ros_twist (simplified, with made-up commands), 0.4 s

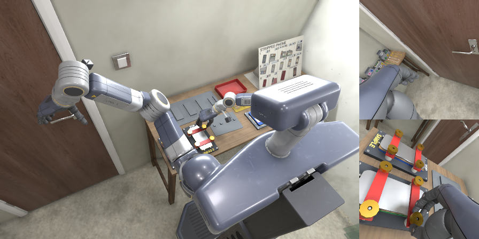R 460 -86 913, 0 -1 -100, 31 95 0, 18, tips 15 30 124, 24 62 125, 5 63 125, -10 42 56, -22 41 51. L 422 528 1367, 0 0 -100, -59 -81 0, 96, tips 15 12 123, 21 -106 124, 4 -106 125, -13 -107 122, -28 -104 102. Base. Camera -95 392 1919, 53 -29 -80, -44 -90 4

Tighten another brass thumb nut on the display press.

right_twist: {linear: {x: -0.002, y: 0.001, z: -0.001}, angular: {x: 0.00, y: 0.01, z: -1.22}}
right_gripper: {position: 0.003}
right_thumb: {thumb_x: -0.002, thumb_y: -0.003, thumb_z: 0.003}
right_index: {index_x: 0.000, index_y: 0.000, index_z: 0.000}
right_middle: {middle_x: -0.001, middle_y: 0.000, middle_z: 0.003}
right_ring: {ring_x: -0.002, ring_y: 0.003, ring_z: -0.002}
right_little: {little_x: -0.001, little_y: 0.003, little_z: -0.003}
left_twist: {linear: {x: 0.001, y: 0.000, z: 0.000}, angular: {x: 0.00, y: 0.00, z: 0.00}}
left_gripper: {position: 0.096}
left_thumb: {thumb_x: 0.000, thumb_y: 0.000, thumb_z: 0.000}
left_index: {index_x: 0.000, index_y: 0.000, index_z: 0.000}
left_middle: {middle_x: 0.000, middle_y: 0.000, middle_z: 0.000}
left_ring: {ring_x: 0.000, ring_y: 0.000, ring_z: 0.000}
left_little: {little_x: 0.000, little_y: 0.000, little_z: 0.000}
cmd_vel: {linear: {x: 0.000, y: 0.000}, angular: {z: 0.000}}
